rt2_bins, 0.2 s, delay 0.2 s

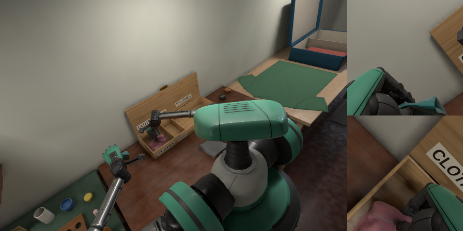R 632 1 845, -26 -3 -97, 96 12 -26, 0, tips 15 37 125, 20 51 126, 3 51 126, -12 47 121, -27 49 109. L 560 249 1001, 58 -7 -81, -81 7 -59, 0, tips 15 -34 124, 24 -48 125, 3 -49 125, -13 -47 122, -28 -49 109. Base. Camera -115 288 1692, 65 -40 -65, -62 -77 -15

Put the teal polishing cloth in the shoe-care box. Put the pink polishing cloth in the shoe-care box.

0 131 128 126 126 129 132 255 128 128 128 128 128 128 128 128 128 128 128 128 128 128 128 128 128 128 128 128 128 255 128 128 128 128 128 128 128 128 128 128 128 128 128 128 128 128 128 128
